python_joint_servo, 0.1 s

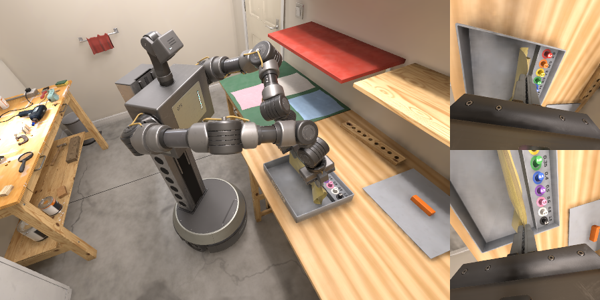R joints 105 1 -126 53 -53 30 18, 711 -77 116, 18 18 -97, 70 67 25, 2. L joints 112 -7 -122 77 -70 16 126, 593 44 116, 19 18 -97, 70 67 26, 2. Torso joints 663. Base. Camera 716 -653 860, -41 59 -70, 89 43 -16
right.servo_j([1.837, 0.009, -2.205, 0.919, -0.917, 0.527, 0.321])
right.gripper.move(0.002)
left.servo_j([1.950, -0.122, -2.126, 1.352, -1.223, 0.284, 2.200])
left.gripper.move(0.002)
torso.move(0.663)
base.move(0.000, 0.000, 0.000)

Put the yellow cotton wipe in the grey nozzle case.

right.servo_j([1.833, 0.038, -2.198, 0.975, -0.925, 0.497, 0.328])
right.gripper.move(0.005)
left.servo_j([1.937, -0.131, -2.129, 1.363, -1.198, 0.293, 2.232])
left.gripper.move(0.000)
base.move(0.000, 0.000, -0.001)
